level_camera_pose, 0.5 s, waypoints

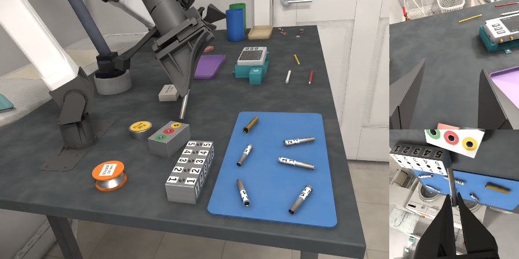R -44 214 545, 40 78 -49, 24 42 87, 11. L 60 208 1144, 83 39 -41, -53 28 -80, 75. Camera 1204, -5 48 88, 99 10 0
R489553386540578451524542587011 L515552536583539459447528420075

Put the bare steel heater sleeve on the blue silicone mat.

R505554388534577446475563574009
